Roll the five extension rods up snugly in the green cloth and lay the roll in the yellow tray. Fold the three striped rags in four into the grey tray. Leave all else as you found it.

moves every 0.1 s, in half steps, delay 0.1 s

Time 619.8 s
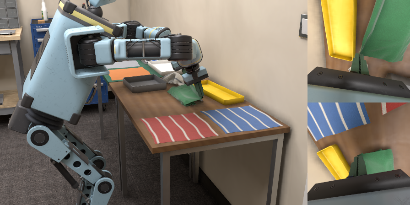C520 R556637660533594508408534480002e522565583 L546636718533594508408534479002e468573762

hold
hold
hold
hold
hold
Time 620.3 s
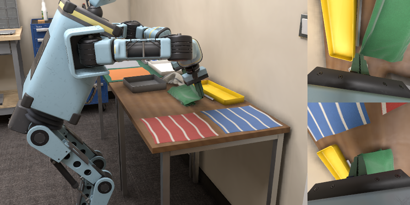C520 R556637660533594508408534480002e522565583 L546636718533594508408534479002e468573762

hold
hold
hold
hold
hold
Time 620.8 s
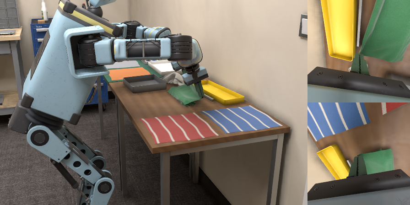C520 R556637660533594508408534480002e522565583 L546636718533594508408534479002e468573762

R497492500498500501500 L494490499498500501500
R493484498498498504500 L490480497500498503500
R488474497498498504500 L483466495498498504500
R481468495499498506500 L475460491498498507500e497472505
R475464494498496507500 L467454490498496507500
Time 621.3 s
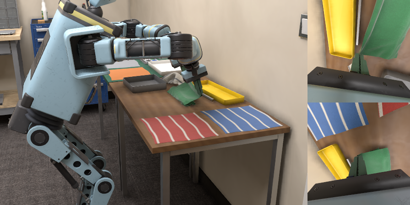C520 R553632659530595507408531478002e522562582 L542630717530595507408531477002e467569763

R470464491497496510500 L460452488498494507500
R464466490497498510500 L455456487499494508500
R461468490499498508500 L450458485499494508500
R459476486498496507500 L446464484499496508500
R456480486498496507500 L444470483498496507500
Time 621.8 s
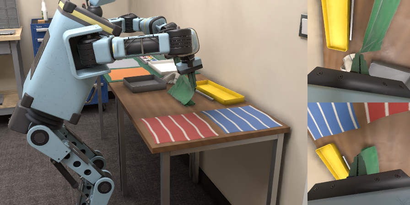C520 R544624656523597506406524474002e521557578 L530618713524597507407525472002e464563766

R455486487498498507500 L441480483498496507500
R452492487496498508500 L438488483498494507500
R450496485496498508500e496488488 L438494483496494508500e487488513
R450498485498498507500 L438498483496496508500
R452502487498498507500 L437502481499496508500
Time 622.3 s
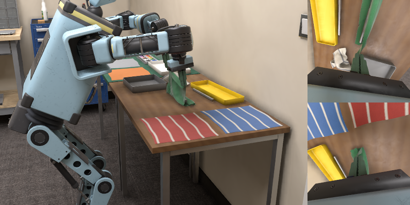C520 R531622652517598504406517472002e520555574 L513615708517598505407518468002e460560769

R453508486499496508500 L438506480498496507500
R453516486499496508500 L440516481498496507500
R455522487498498507500 L441526483498496507500
R457524488498498507500 L444532483498496507500
R460528488498498507500 L448534485498496507500
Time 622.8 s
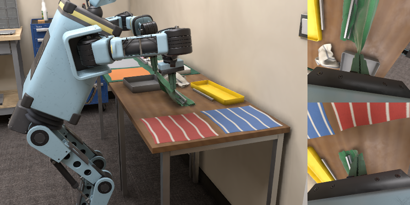C520 R519626649510599503406511469002e520557572 L497620703512599504408512464002e459563771

R463532488498498507500 L450540485498496507500
R464536490498496507500e501512502 L453546486498496507500
R468538492498496507500 L457548488498496507500
R472540494499498506500 L463552488498496507500
R475544494499498506500 L469556489497496505500
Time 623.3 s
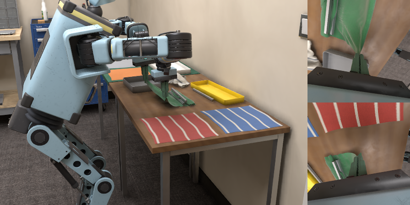C520 R510636646505600502406505466002e520562572 L485632700505600503409506460002e459570771

R479542493498498504500 L473556491497496505500e500530500
R483542495497498505500 L478554494497496505500
R489540496497498505500 L483550495497496505500
R493530498498498504500e501512504 L489538496498496504500
R494522499e501506504 L493530498498498504500
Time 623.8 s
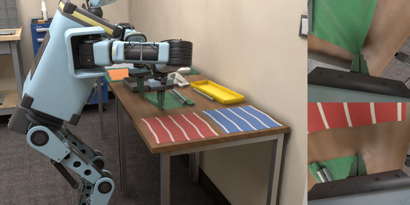C520 R506646645500600500406500465002e521569573 L480645698501600500410501457002e458578771

L496516498
R499504498501500502500
hold
R500500500
hold
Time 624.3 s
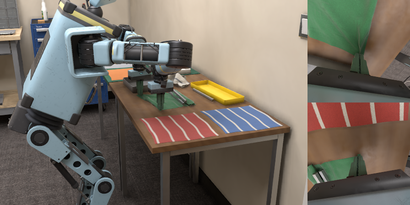C520 R506648645500600500407500464002e521569573 L479648698500600499410500457002e458579771

hold
hold
hold
hold
hold
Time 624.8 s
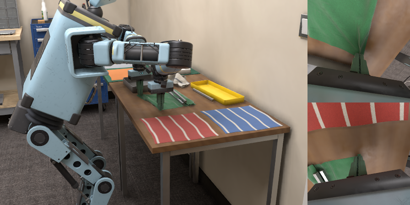C520 R506648645500600500407500464002e521569573 L479647698500600499410500457002e458579771

hold
hold
hold
hold
hold
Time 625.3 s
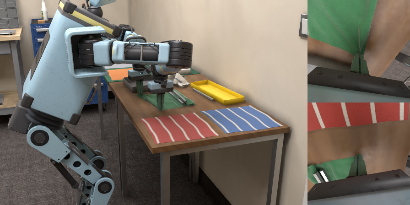C520 R506648645500600500407500464002e521569573 L479647698500600499410500457002e458579771

hold
hold
hold
hold
hold
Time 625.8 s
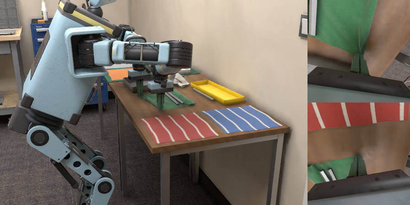C520 R506648645500600500407500464002e521569573 L479647698500600499410500457002e458579771

hold
hold
hold
hold
R500504500
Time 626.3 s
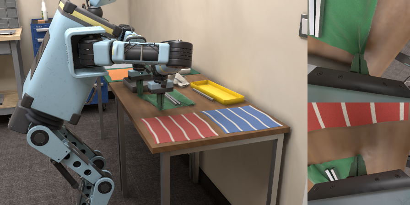C520 R506648645500600500407500464002e521569573 L479647698500600499410500457002e458579771

R498506501499500498500
hold
hold
hold
R499500498501500502510
R496500498501500502507
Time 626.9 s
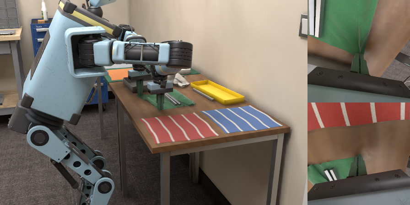C520 R505648645500600500407500464002e521569573 L479647698500600499410500457002e458579771

R493502498500500500509
R492500499500500500500
R492500499500500500513
R493500498
R493500498500500500507
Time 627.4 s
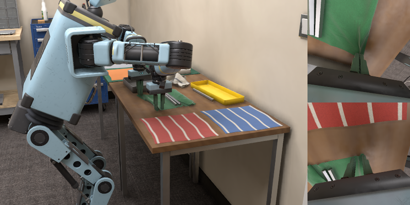C520 R504649645500600500406500465021e521570573 L479647698500600499410500457002e458579771

R493500498
R494500499
hold
hold
hold
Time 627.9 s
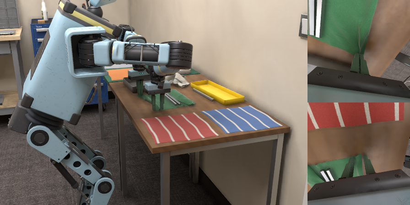C520 R502649644500600500406500465028e521570573 L479647698500600499410500457002e458579771

hold
R499488498
R500474497500500500497 L500500500497500500500
R503468500 L500500500495500497500
R509468508500500497495 L500500500493500495500
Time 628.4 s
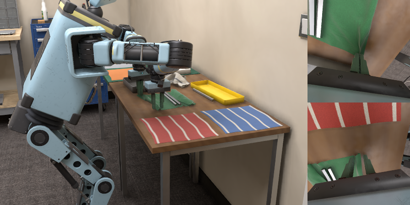C520 R502645644500600500407500464025e520568572 L479647698501600498410500457002e457579772

R521470527502502493500 L500500503492500496500
R535472544504502492494 L501500502490500497500
R543480558502502493500 L500502500490500497500
R545486564501502492496 L500500500492500496500
R538494562503502490500e505492555 L498500501491500495500
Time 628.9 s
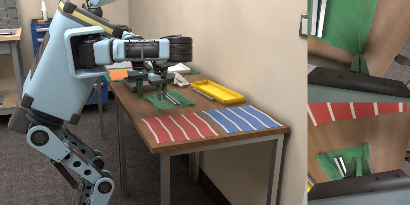C520 R510638654506600502406506466010e522565581 L479648698504599491410500457002e452581775

R530498561504502492500e504494553 L500500500491500495500
R525502561504500492500 L500500500491500495500
R523504561504500492490 L500500500492500496500
R518504559504502492500 L500498500492500496500
R514508553502502493500 L500500500492500496500
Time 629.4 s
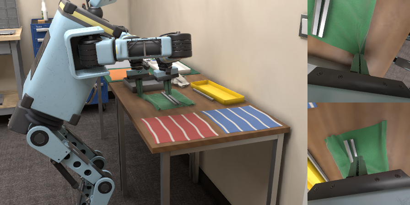C520 R517638671513599505407514467000e522565596 L479647698509598483410500457002e447582779

R508508542 L500500500493500498500
R505508529500500497500
R502506516 L500500500497500500500
R502502506502500499500
hold
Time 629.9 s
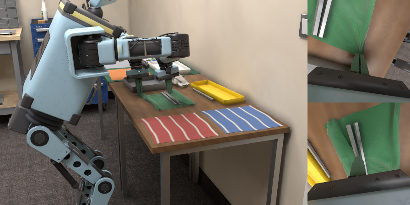C520 R519640679516599505407517468000e521566603 L479647698511597478410500457002e445582780

hold
R500500500500496500500
R501498502498492501510
R503498500498488501506
R504496502497484500500
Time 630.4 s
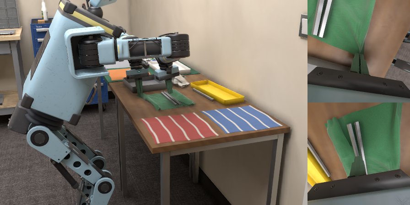C520 R519639680515599506408516464009e521566602 L479647698511597478410500457002e445582780

R504498502497482500505
R502498503497480502506
R502498503497478502500
R505496503497478502503
R505496503497478502500
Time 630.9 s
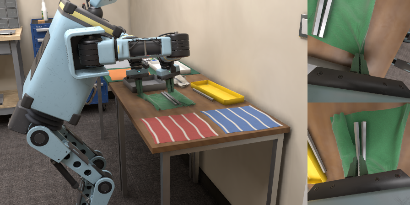C520 R520639680513599506416514448008e521566603 L479647698511597478410500457002e445582780

R505498503496480501500
R505498503497480500500
R505498503498478501504
R507498502497478502500
R506498501497480502500
